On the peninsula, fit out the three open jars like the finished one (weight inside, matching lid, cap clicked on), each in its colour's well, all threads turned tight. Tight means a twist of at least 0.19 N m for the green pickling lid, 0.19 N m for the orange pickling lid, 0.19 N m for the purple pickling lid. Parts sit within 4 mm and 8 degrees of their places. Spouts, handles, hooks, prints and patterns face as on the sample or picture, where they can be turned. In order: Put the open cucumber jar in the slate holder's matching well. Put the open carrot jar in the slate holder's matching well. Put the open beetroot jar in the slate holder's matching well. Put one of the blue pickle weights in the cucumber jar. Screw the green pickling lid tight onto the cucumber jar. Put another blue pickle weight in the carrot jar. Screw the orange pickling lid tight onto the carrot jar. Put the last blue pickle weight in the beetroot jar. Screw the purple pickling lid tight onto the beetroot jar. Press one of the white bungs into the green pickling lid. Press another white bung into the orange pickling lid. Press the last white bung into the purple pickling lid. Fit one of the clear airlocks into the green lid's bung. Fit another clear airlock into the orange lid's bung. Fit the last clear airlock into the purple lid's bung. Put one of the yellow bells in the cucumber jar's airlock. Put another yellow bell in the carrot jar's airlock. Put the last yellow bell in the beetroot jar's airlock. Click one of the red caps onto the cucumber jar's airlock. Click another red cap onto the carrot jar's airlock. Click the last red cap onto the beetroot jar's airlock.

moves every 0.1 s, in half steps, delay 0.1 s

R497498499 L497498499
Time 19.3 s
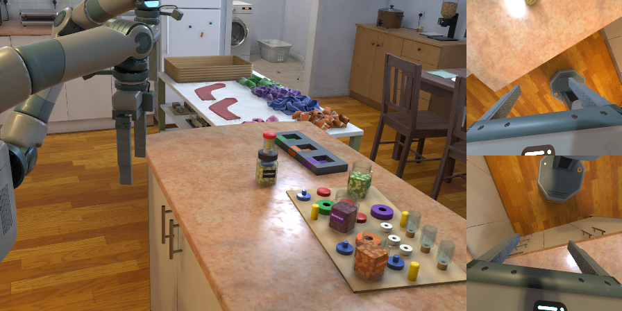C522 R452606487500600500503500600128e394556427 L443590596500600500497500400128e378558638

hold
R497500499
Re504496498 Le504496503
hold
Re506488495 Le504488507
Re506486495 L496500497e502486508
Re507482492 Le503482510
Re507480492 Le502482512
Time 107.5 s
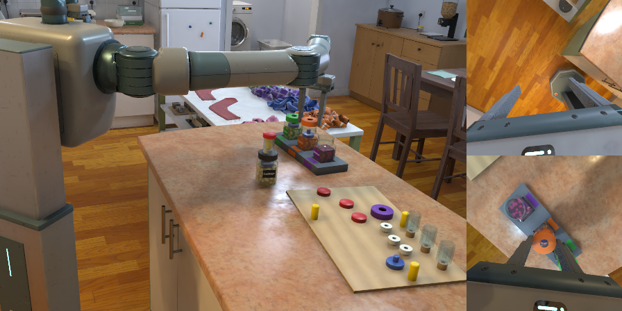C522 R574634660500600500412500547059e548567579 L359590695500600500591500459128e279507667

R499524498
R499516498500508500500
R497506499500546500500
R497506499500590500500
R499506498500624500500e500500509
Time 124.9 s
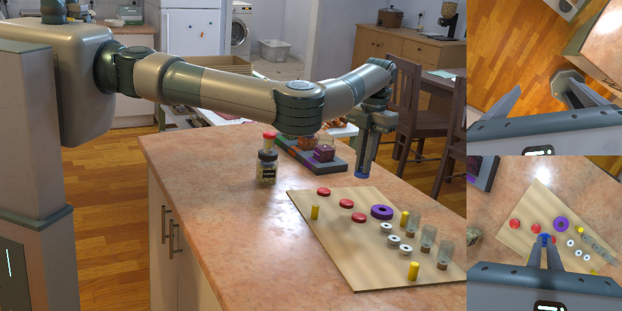C522 R594631558500600500570500429012e537570495 L359590695500600500591500459128e280507668

R477480641500460500500
R477482641500460500500
R480484642502460499500
R478486643502462499500
R477488641502462499500e527488617
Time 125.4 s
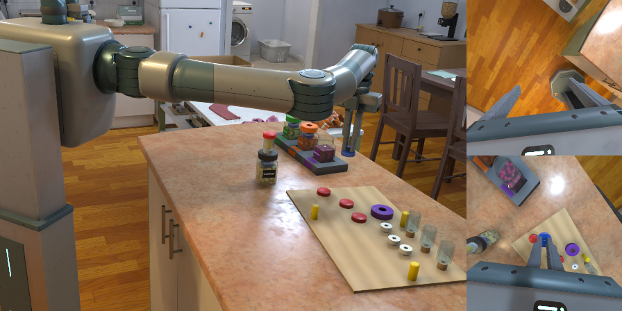C522 R590627587500600500587500452012e546568515 L359590695500600500591500459128e280507667

R477490641502460499500e525486620
R478492643502460499500e519482628
R478498643502460499500
R478502638502462499500
R481512618502468499500
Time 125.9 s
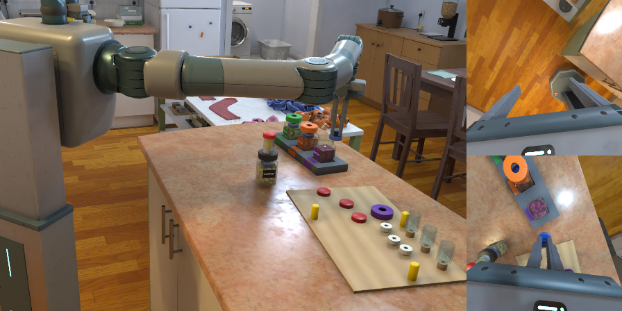C522 R587626616500600500597500477012e551566539 L359590695500600500591500459128e280507667

R484522594500474500500
R490520559
hold
hold
R497498499502498499500
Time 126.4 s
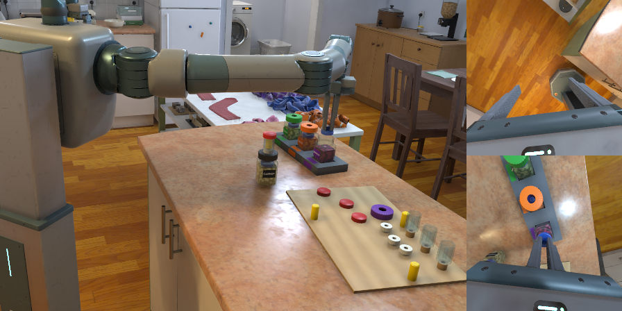C522 R584630634499600500600501494012e551566556 L359590695500600500591500459128e280507667

R497496499
hold
hold
hold
R496506497
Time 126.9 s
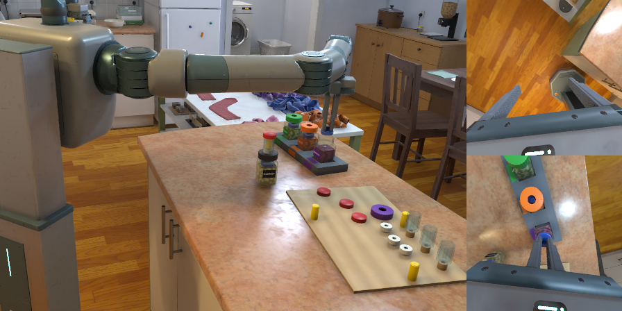C522 R584630635500600500600500495012e551566556 L359590695500600500591500459128e280508667

R496518497
R496538497
R496554497
R496560497
R497556499499500498510
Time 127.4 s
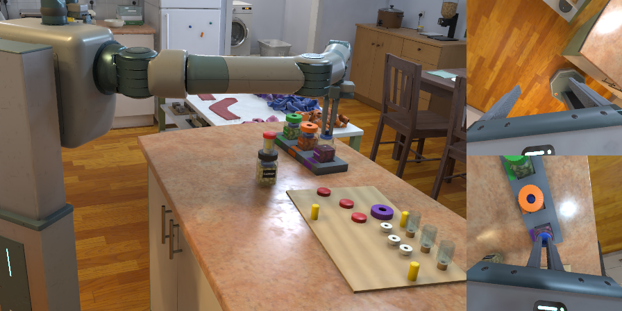C522 R584635635500600500600500495012e551568556 L359590695500600500591500459128e280507667

R499538498499500498505
R496522497500500500495
R499518498
hold
hold
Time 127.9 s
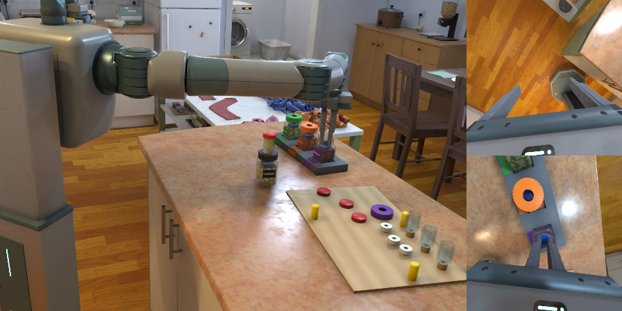C522 R584643635500600500600500495015e551571556 L359590695500600500591500459128e280508667

hold
hold
hold
hold
hold
R497470499
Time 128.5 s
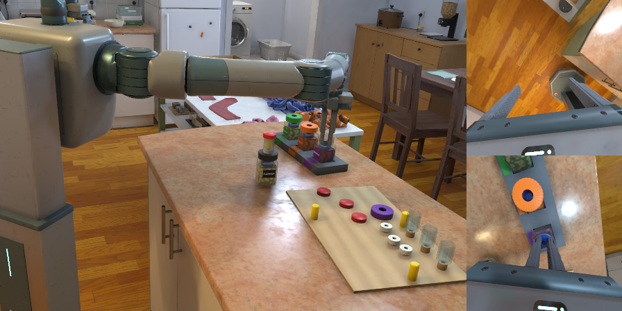C522 R584643635500600500600500495015e551570556 L359590695500600500591500459128e280508667

R497440499
R498404496500492500500
R500388487499482498500
R512400453500470500500
R524430417500460500540
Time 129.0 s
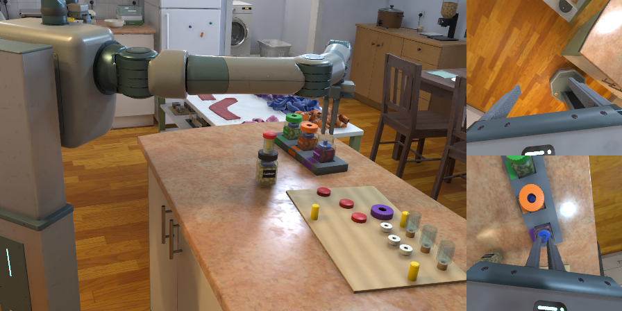C522 R584631634500600500600500498015e551567555 L359590695500600500591500459128e280507667

R535468387500454500540
R540496373500450500540
R540514370500448500521
R539526371498448501500
R537532372498450501500
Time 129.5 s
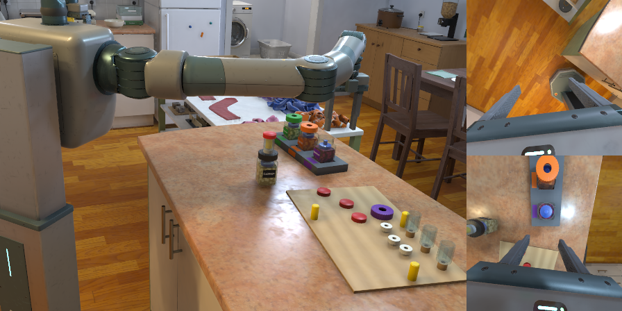C522 R591624614500600501596500529076e551566539 L359590695500600500591500459128e280508667

R537536372498450501500
R540540373500450500500
R538542374500448500500
R538546374500448500500
R537548377499448498500
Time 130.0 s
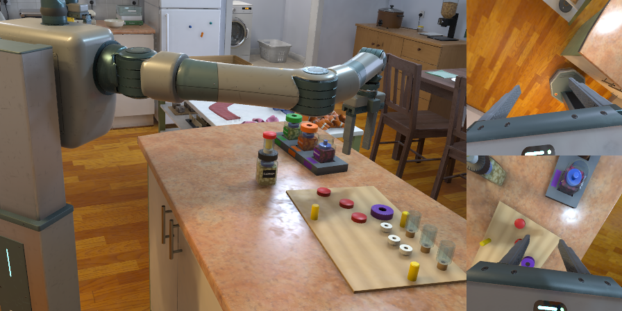C522 R599632588500600500579500561076e548569521 L359590695500600500591500459128e280508667

R536552379499450498500
R535554382499450498500
R535560382500450500500
R534564388500450500500
R529566405500456500500
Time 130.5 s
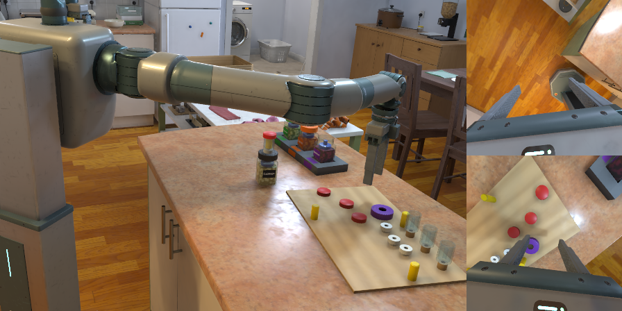C522 R607643564500600500553500585076e543570508 L359590695500600500591500459128e280508667

R520560431499466498500
R511542456499478498500
hold
R500506491
hold
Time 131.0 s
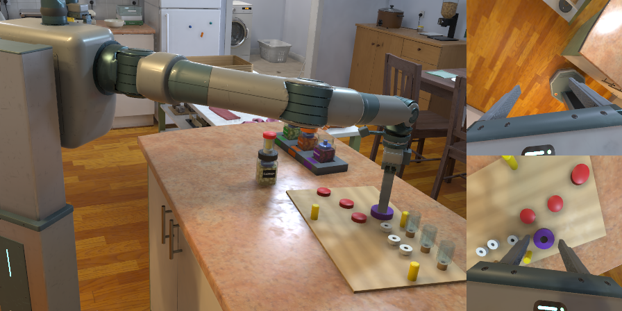C522 R611654550500600500532500595076e541570504 L359590695500600500591500459128e280508667

hold
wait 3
R496496502
hold
hold
hold
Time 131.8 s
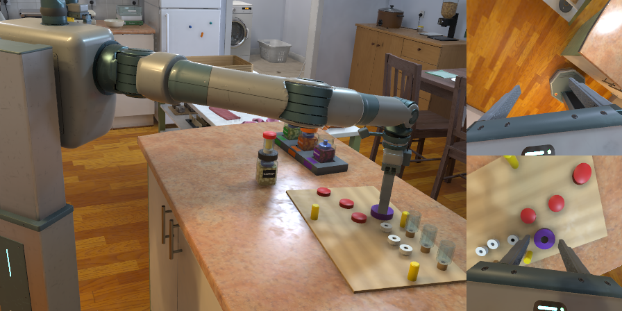C522 R611654550500600500532500595076e541570504 L359590695500600500591500459128e280508667

hold
R499514498
R499530498
R499538498
R497534499
R499520498
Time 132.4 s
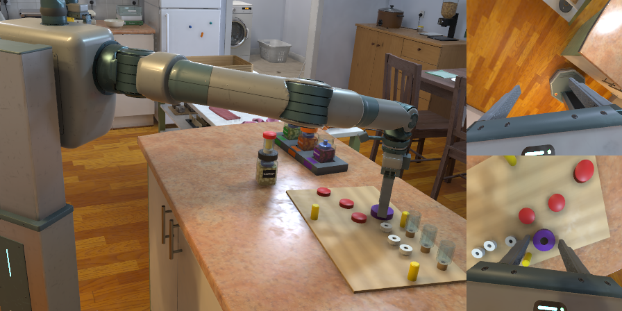C522 R611658550500600500532500595076e542571505 L359590695500600500591500459128e280508667

R497508499
hold
R496498497500500500460
R496498497500500500460
R497498499500500500460
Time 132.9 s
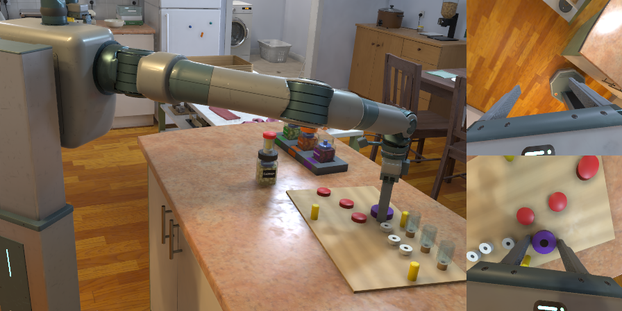C522 R611661550500600500532500595060e542571506 L359590695500600500591500459128e280508667

R497498499500500500490
R496494502500500500490
R494478510500500500490
R489458526500498500500
R480440553500484500500
R470432581500468500500
R464434600500456500500
